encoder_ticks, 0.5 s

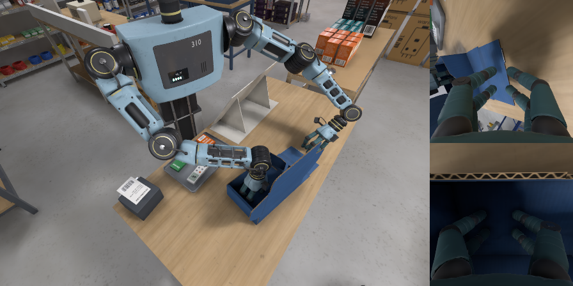R joints 42 -8 -67 55 35 -82 -40, 436 63 816, 0 -1 -100, -12 99 -1, 41, tips 19 -32 130, 19 25 129, -19 25 129, -19 -29 130. L joints 48 54 -80 40 129 -81 -134, 409 400 837, -15 -64 -75, 17 73 -66, 15, tips 19 16 131, 19 -15 131, -19 -16 131, -19 16 131. Torso joints 805. Base. Camera 714 -245 1566, -59 32 -74, 53 85 -6
2524,1962,1284,2673,2451,1112,1588,41,19,-32,130,19,25,129,-19,25,129,-19,-29,130,2588,2660,1143,2505,3513,1125,526,15,19,16,131,19,-15,131,-19,-16,131,-19,16,131,805,0,0,2048

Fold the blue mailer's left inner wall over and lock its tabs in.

2519,1957,1281,2648,2450,1135,1582,50,19,-33,131,19,33,131,-19,32,131,-19,-32,130,2575,2623,1148,2476,3508,1139,522,15,19,16,131,19,-16,131,-19,-16,131,-19,15,131,804,0,0,2048
